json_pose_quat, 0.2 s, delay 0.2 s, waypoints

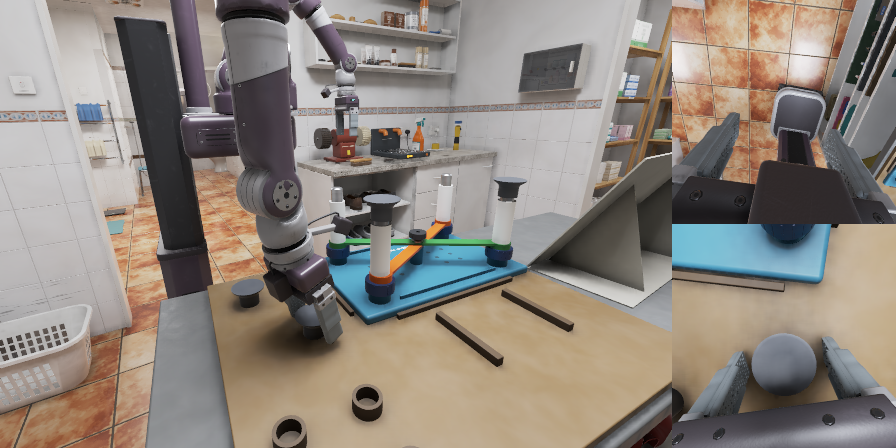R 35 -484 890, 25 7 -97, 29 -96 0, 80. L 438 180 1137, 0 0 -100, 0 -100 0, 94. Base. Camera -108 -884 1192, 40 86 -32, 90 -43 -2
{"right": {"position": [0.035, -0.484, 0.890], "rotation": [0.017, -0.981, -0.147, -0.129], "gripper": 0.080}, "left": {"position": [0.438, 0.180, 1.137], "rotation": [0.000, -1.000, 0.000, 0.001], "gripper": 0.094}, "base": [0.000, 0.000, 0.000]}

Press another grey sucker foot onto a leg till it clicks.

{"right": {"rotation": [0.021, -0.981, -0.144, -0.130], "gripper": 0.048}, "left": {"position": [0.437, 0.179, 1.137]}}
